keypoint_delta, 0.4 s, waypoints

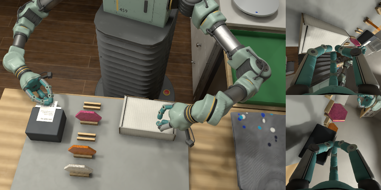R -313 964 543, 70 11 -71, -1 -99 -17, 0, tips 0 -8 146, 6 4 146, -5 5 147. L 120 896 440, -51 83 24, -59 -13 -80, 9, tips 0 13 146, 10 -6 146, -11 -6 146. Camera 1854, 5 85 52, 100 -6 0

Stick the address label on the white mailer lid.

R500500500500505501500496499t500511494i488493492m513490491 L500500500t500500500i500500500m500500500
